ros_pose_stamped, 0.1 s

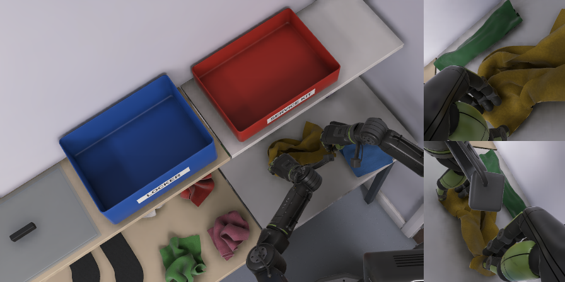R 513 -236 99, 0 0 -100, 83 56 0, 0, tips 14 38 125, 21 51 126, 4 52 127, -13 47 121, -27 49 109. L 547 -91 24, 0 1 -100, -100 -6 0, 28, tips 15 -25 124, 21 -68 125, 4 -68 126, -13 -69 122, -27 -71 109. Base. Camera 50 321 1932, 36 -13 -92, -55 -83 -10
right_pose: {position: {x: 0.5131, y: -0.2364, z: 0.0987}, orientation: {x: 0.467, y: 0.884, z: 0.000, w: 0.003}}
right_gripper: {position: 0.0000}
right_thumb: {thumb_x: 0.0144, thumb_y: 0.0382, thumb_z: 0.1254}
right_index: {index_x: 0.0214, index_y: 0.0511, index_z: 0.1259}
right_middle: {middle_x: 0.0043, middle_y: 0.0522, middle_z: 0.1266}
right_ring: {ring_x: -0.0127, ring_y: 0.0473, ring_z: 0.1212}
right_little: {little_x: -0.0274, little_y: 0.0490, little_z: 0.1092}
left_pose: {position: {x: 0.5472, y: -0.0911, z: 0.0238}, orientation: {x: -0.729, y: 0.684, z: 0.005, w: 0.002}}
left_gripper: {position: 0.0279}
left_thumb: {thumb_x: 0.0145, thumb_y: -0.0251, thumb_z: 0.1245}
left_index: {index_x: 0.0209, index_y: -0.0680, index_z: 0.1251}
left_middle: {middle_x: 0.0039, middle_y: -0.0681, middle_z: 0.1256}
left_ring: {ring_x: -0.0126, ring_y: -0.0690, ring_z: 0.1219}
left_little: {little_x: -0.0274, little_y: -0.0712, little_z: 0.1090}
base: {forward: 0.0000, left: 0.0000, turn_left: 0.000}

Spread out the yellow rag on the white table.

right_pose: {position: {x: 0.5132, y: -0.2367, z: 0.0981}, orientation: {x: 0.467, y: 0.884, z: 0.000, w: 0.003}}
right_thumb: {thumb_x: 0.0186, thumb_y: 0.0710, thumb_z: 0.1106}
right_index: {index_x: 0.0191, index_y: 0.0329, index_z: 0.1178}
right_middle: {middle_x: 0.0047, middle_y: 0.0423, middle_z: 0.1212}
right_ring: {ring_x: -0.0127, ring_y: 0.0481, ring_z: 0.1212}
right_little: {little_x: -0.0274, little_y: 0.0494, little_z: 0.1093}
left_pose: {position: {x: 0.5474, y: -0.0910, z: 0.0188}, orientation: {x: -0.729, y: 0.684, z: 0.004, w: 0.002}}
left_thumb: {thumb_x: 0.0148, thumb_y: -0.0251, thumb_z: 0.1248}
left_index: {index_x: 0.0209, index_y: -0.0684, index_z: 0.1254}
left_middle: {middle_x: 0.0039, middle_y: -0.0674, middle_z: 0.1248}
left_ring: {ring_x: -0.0126, ring_y: -0.0689, ring_z: 0.1220}
left_little: {little_x: -0.0274, little_y: -0.0711, little_z: 0.1090}
base: {forward: 0.0001, left: 0.0000, turn_left: 0.000}
